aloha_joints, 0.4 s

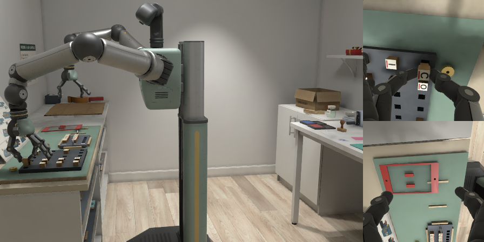R joints 144 49 -147 99 -75 30 -54, 512 -410 202, -1 -1 -100, -100 -1 1, 100, tips 0 -59 145, 23 101 130, 0 58 147, -23 102 129. L joints 114 43 -132 81 -71 22 -55, 579 384 69, -6 1 -100, 100 0 -6, 13, tips 0 17 144, 23 -87 140, 0 -14 146, -23 -86 141. Torso joints 658. Base. Camera 216 1772 454, -15 -97 -19, -99 16 0
[1.992, 0.749, -2.304, 1.418, -1.232, 0.390, -0.958, 0.10, 0.000, 0.017, 0.144, 0.023, -0.087, 0.140, 0.000, -0.014, 0.146, -0.023, -0.086, 0.141, 2.521, 0.862, -2.558, 1.730, -1.312, 0.520, -0.941, 0.79, 0.000, -0.059, 0.145, 0.023, 0.101, 0.130, 0.000, 0.058, 0.147, -0.023, 0.102, 0.129, 0.658, 0.000, 0.000, 0.000]

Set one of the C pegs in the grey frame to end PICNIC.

[2.050, 0.735, -2.205, 1.606, -1.305, 0.371, -0.772, 0.00, 0.000, 0.001, 0.138, 0.023, -0.080, 0.144, 0.000, 0.007, 0.136, -0.023, -0.078, 0.145, 2.520, 0.861, -2.558, 1.728, -1.311, 0.520, -0.942, 0.79, 0.000, -0.060, 0.145, 0.023, 0.103, 0.129, 0.000, 0.059, 0.147, -0.023, 0.102, 0.129, 0.658, 0.000, 0.000, -0.001]
